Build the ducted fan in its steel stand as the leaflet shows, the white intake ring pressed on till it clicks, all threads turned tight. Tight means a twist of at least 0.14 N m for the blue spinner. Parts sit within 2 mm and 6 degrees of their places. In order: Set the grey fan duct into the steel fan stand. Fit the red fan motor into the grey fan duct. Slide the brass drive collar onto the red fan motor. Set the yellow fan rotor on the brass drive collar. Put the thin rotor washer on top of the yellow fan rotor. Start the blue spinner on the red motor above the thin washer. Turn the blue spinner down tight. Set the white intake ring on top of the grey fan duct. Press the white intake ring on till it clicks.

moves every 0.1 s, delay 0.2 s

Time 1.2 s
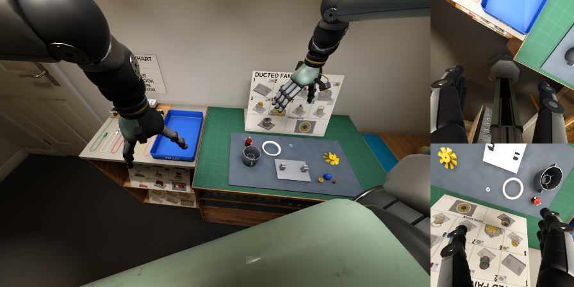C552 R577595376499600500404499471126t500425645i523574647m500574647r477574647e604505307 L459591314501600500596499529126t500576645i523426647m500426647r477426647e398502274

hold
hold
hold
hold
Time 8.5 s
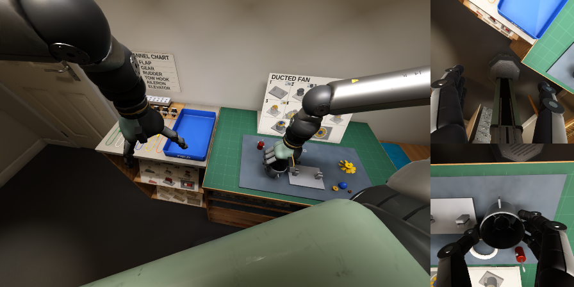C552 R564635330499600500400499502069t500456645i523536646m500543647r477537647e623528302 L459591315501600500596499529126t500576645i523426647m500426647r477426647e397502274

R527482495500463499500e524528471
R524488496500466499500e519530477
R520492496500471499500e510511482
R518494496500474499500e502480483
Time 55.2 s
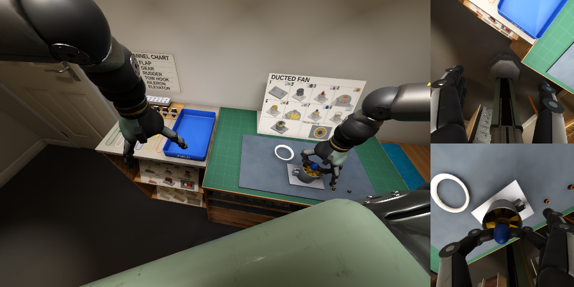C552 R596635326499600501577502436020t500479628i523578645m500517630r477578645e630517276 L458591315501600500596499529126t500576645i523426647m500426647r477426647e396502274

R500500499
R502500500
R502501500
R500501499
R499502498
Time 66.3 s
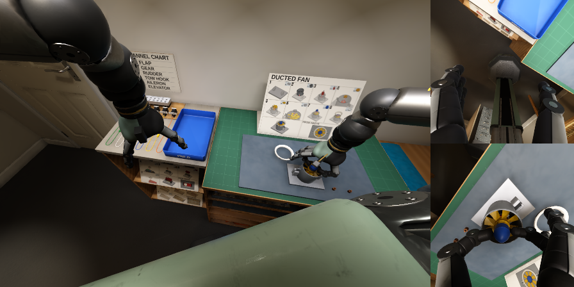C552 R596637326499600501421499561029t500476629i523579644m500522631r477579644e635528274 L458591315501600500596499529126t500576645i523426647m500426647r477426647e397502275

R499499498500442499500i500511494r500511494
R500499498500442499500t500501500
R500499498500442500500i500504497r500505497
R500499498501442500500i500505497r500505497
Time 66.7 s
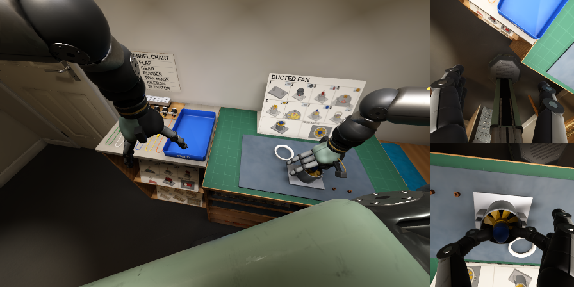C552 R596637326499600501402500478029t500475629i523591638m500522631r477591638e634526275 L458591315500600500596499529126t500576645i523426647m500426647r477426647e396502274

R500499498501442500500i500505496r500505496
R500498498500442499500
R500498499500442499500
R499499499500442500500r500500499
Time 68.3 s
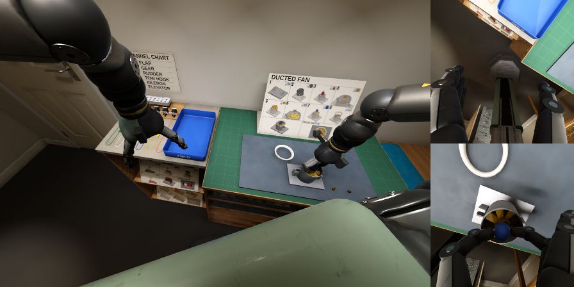C552 R596637326499600500594501535022t500480629i523600631m500519632r477599632e628515279 L458591315501600500596499529126t500576645i523426647m500426647r477426647e397502275

Rt500503497i500497503m500491494r500498502
R499499499500500500500t500505497i500494505m500490494r500494505
Rt500507497i500494505m500490495
Ri500494504r500493505
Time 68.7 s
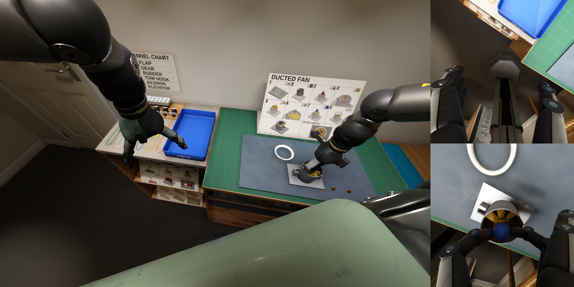C552 R596637326499600500593501538022t500479628i523597634m500518630r477598633e628515279 L458591315500600500596499529126t500576645i523426647m500426647r477426647e396502274

Ri500495504m500490496r500494504
Ri500496503
R499498498i500495503r500495503
Ri500497502r500494504
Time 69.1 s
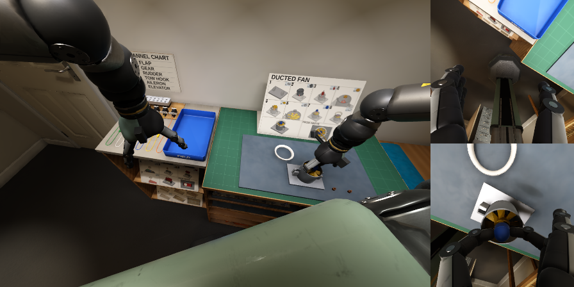C552 R596637326499600500593501538021t500479628i523590639m500518630r477590639e628515279 L458591315501600500596499529126t500576645i523426647m500426647r477426647e396502274

hold
Ri500499501r500496502
Ri500499500r500499500
R500498498500502500500
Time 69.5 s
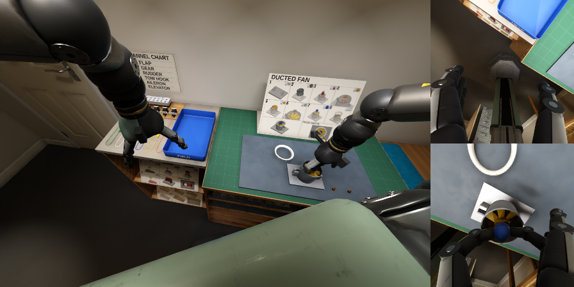C552 R596637326499600500593501538021t500479629i523587641m500518631r477585643e628515279 L458591315500600500596499529126t500576645i523426647m500426647r477426647e396502274

R500498498500514500500i500501499r500498501
R499498498500529500500m500490495r500496502
R499499498500543500500
R499499499500553500500
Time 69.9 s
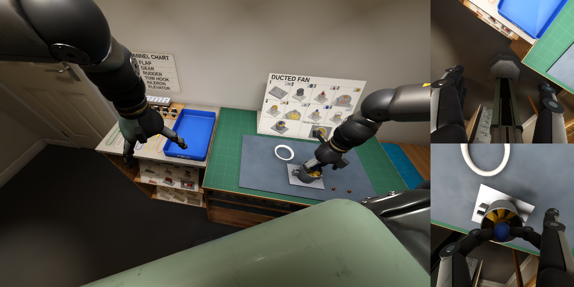C552 R596637325499600500599501516021t500479628i523583644m500518631r477583643e629516278 L458591315501600500596499529126t500576645i523426647m500426647r477426647e396502274

R499499498500557500500
R499499498501559500500r500498501
R499498498500559500500
R499498498500558501500
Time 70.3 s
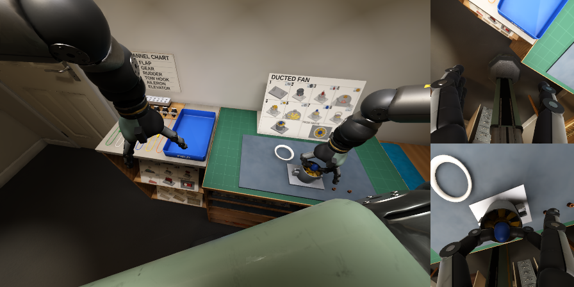C552 R596637325499600501578501438021t500480628i523584643m500518631r477580644e631519276 L458591315501600500596499529126t500576645i523426647m500426647r477426647e396502274

R499499499500558500500
R499499498500558500500
R499499499500558500500
R499499499500557500500
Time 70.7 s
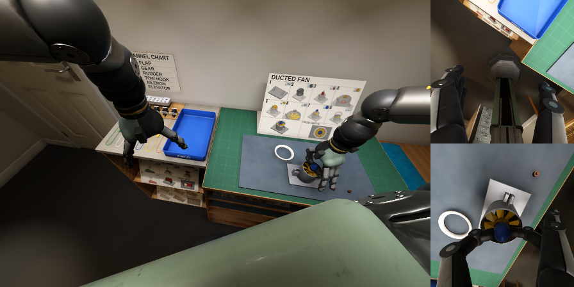C552 R596637325499600501502501400021t500480628i523584643m500518631r477579645e632521275 L458591315501600500596499529126t500576645i523426647m500426647r477426647e396502274

R499499499500557500500
R499499498500558501500
R499499498500558501500
R499498499500558500500
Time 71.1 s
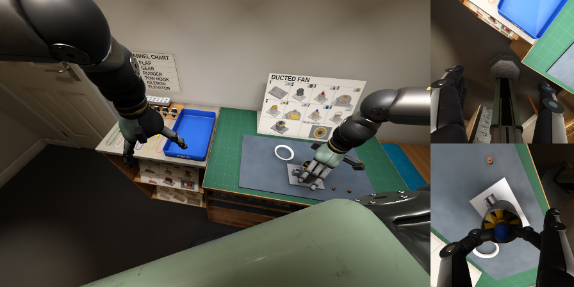C552 R596637325499600501424500435021t500480628i523584643m500518631r477579645e633524274 L458591315501600500596499529126t500576645i523426647m500426647r477426647e396502274

R499498499500558500500
R499499500500558500500
R499499499500558500500
R500499499500559501500
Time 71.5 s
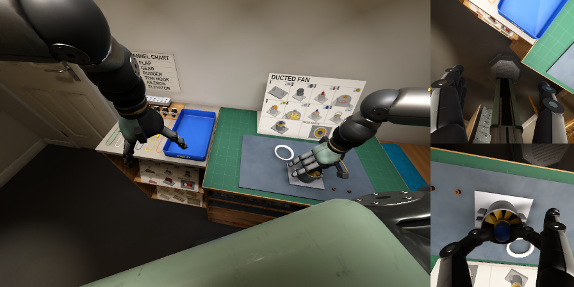C552 R596637326499600501401499515021t500480628i523584643m500518631r477579645e634526274 L458591315501600500596499529126t500576645i523426647m500426647r477426647e396502274

R500499499500558501500
R500498499500558500500
R500498499500558500500
R499499499500555500500
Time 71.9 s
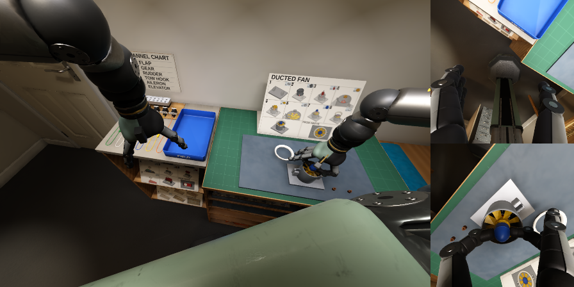C552 R596637326499600501450499587021t500480628i523584643m500518631r477579645e635528274 L458591315501600500596499529126t500576645i523426647m500426647r477426647e396502274

R500499498500548500500
R500498498500538500500t500504498i500504498m500492496
R499498499500522500500t500501500i500501499m500497499
R499499499500505500500t500499500i500499500m500500501
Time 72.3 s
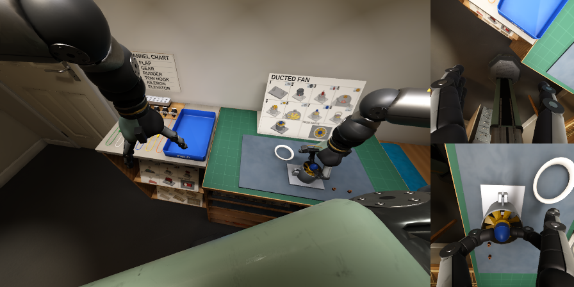C552 R596637326499600500519500598021t500480628i523584643m500518631r477579645e636530273 L458591315501600500596499529126t500576645i523426647m500426647r477426647e396502274

R499499499500486500500i500499501m500501500
R499499499500470500500t500499500i500497502
R499499499500456500500m500501499
R499499498501446500500t500497499i500503498m500503499r500504498
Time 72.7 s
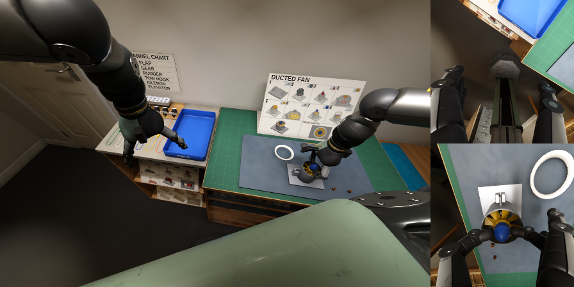C552 R596637326499600500503500600024t500478629i523584643m500520631r477579645e636530274 L458591315501600500596499529126t500576645i523426647m500426647r477426647e396502275

R499498498501443500500
R499498498500442499500t500497500r500504498
R499499499500442499500t500499500i500510493m500501500r500511493
R499500499500442500500t500500501i500511492r500513492
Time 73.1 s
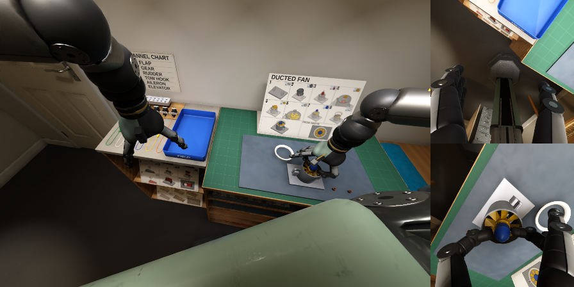C552 R596637326499600501428499569029t500476628i523586642m500523630r477582643e635528274 L458591315501600500596499529126t500576645i523426647m500426647r477426647e396502275

R500499498500442500500i500511492r500513491
R500499498500441499500i500509493r500512491
R499499498501441499500i500507494
R499499498501442500500r500506495
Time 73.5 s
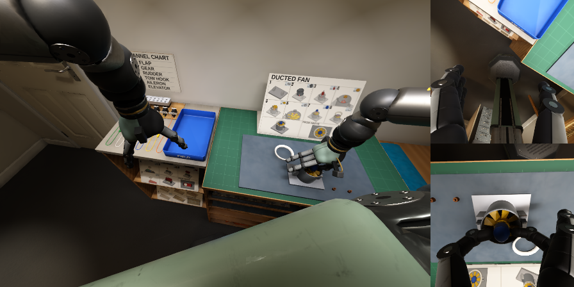C552 R596637325499600501401499488030t500475629i523598633m500523630r477596634e634526275 L458591315500600500596499529126t500576645i523426647m500426647r477426647e396502275

R500498498500442500500
R500499498500442499500
R500499499500443499500
R500499499500442500500
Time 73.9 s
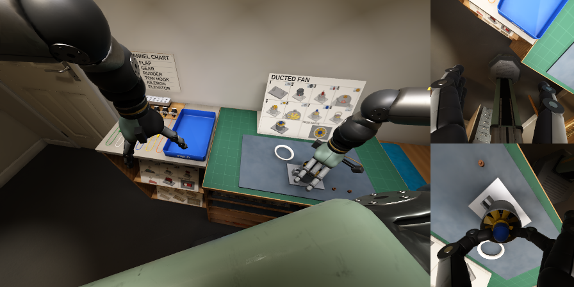C552 R596637325499600501446500416030t500475629i523602629m500523630r477602630e633523275 L458591315500600500596499529126t500576645i523426647m500426647r477426647e396502275

R500499499500442500500
R500499498501442500500
R500499498501441499500
R500499499501441499500
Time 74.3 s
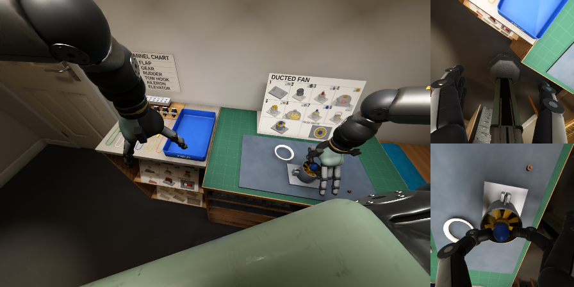C552 R596637325498600501529501404030t500475629i523602629m500523630r477602629e632521275 L458591315500600500596499529126t500576645i523426647m500426647r477426647e396502274

R500499500500443500500e495493505
R500499500500443500500
R500498499500442499500
R499498499500444499500t500502500m500498500
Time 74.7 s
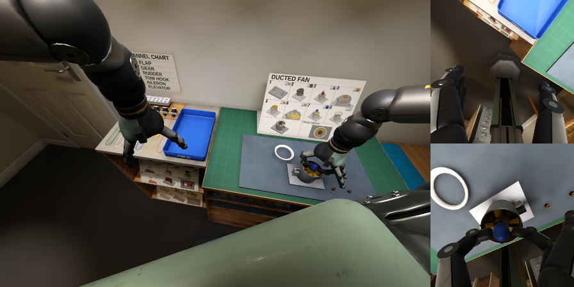C552 R596637325499600500593501462030t500475629i523602629m500523630r477602629e630517277 L458591315500600500596499529126t500576645i523426647m500426647r477426647e397502274

R499499499500451500500t500505500m500495500
R499499499500463500500t500509500m500492500
R500499499501479500500t500511500m500490500
R500499499501493500500t500500499i500499501m500498499r500500501
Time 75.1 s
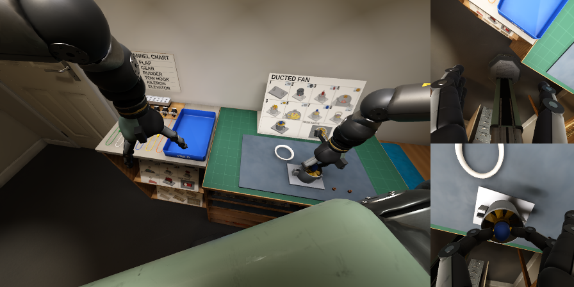C552 R596637326499600500594501533023t500479629i523602629m500520631r477602629e628515279 L458591315501600500596499529126t500576645i523426647m500426647r477426647e397502274

R500499498500499500500t500501497i500495504m500494495r500495504
Rt500502496i500494505m500490493r500494505
Ri500494505r500491507
R499499499500503500500t500506497i500494505m500490495r500494504
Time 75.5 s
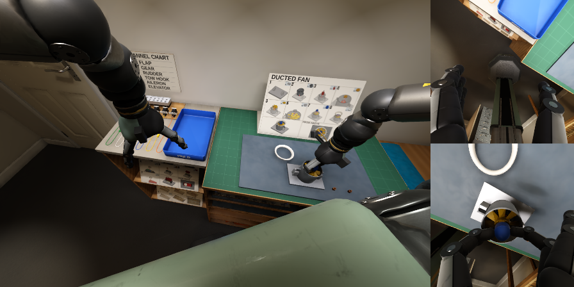C552 R596637326499600500592501539022t500479629i523599632m500518630r477597634e628515278 L459591315500600500596499529126t500576645i523426647m500426647r477426647e397502274

R499498499500515500500i500494505m500491496r500497502
R499498498500529500500i500493505
R500498498500543500500i500493504r500501499
R500499498500553500500
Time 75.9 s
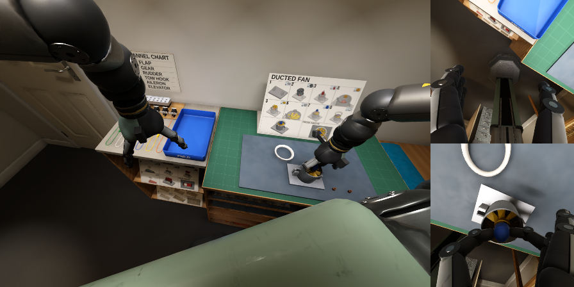C552 R596637325499600500599501517021t500479628i523592638m500518630r477587641e629516278 L458591315501600500596499529126t500576645i523426647m500426647r477426647e397502274

R499499498500558500500i500494503
R499499498500558500500t500506498i500493504
R499498498500558500500
R499498498500558500500i500494503
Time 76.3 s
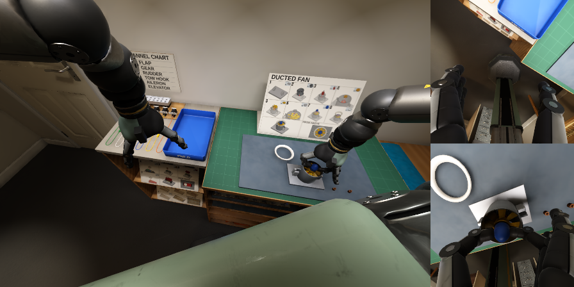C552 R596637325499600500578501438021t500479628i523585642m500518630r477584643e631519277 L458591315501600500596499529126t500576645i523426647m500426647r477426647e396502274

R499499498500558500500
R499499498500558500500
R499499499500558500500
R499499499500557500500
